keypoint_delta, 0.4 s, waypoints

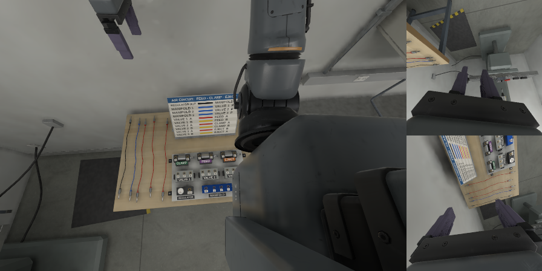R -209 287 416, 0 100 0, -5 0 -100, 94. L -157 749 -327, -68 73 4, -23 -16 -96, 31. Base. Head -87 67. Camera 965, 0 92 39, 100 0 0

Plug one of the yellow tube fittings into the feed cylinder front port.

R500500500 L500500499500500501500500501 B470555376
